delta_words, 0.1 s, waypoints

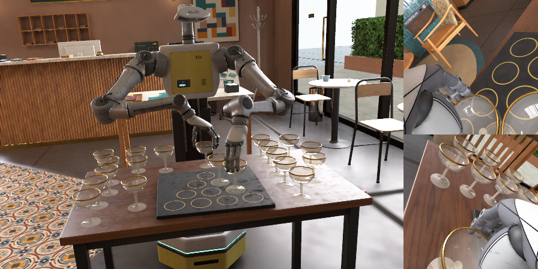R -14 504 1598, 0 100 0, 95 0 -30, 85, tips 11 2 134, 25 101 135, 6 105 135, -11 100 131. L 93 488 1286, 0 100 0, 31 0 95, 87, tips 10 1 134, 25 -101 136, 7 -104 135, -11 -99 131. Base. Camera 609, -2 27 96, 100 6 0

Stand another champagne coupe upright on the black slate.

R right 0 cw 1 close 19t502530499i499483501m500489500r500497500 L right 0 tipaway 0 open 14t499509498i500493500m500493500r500489500 B500500500
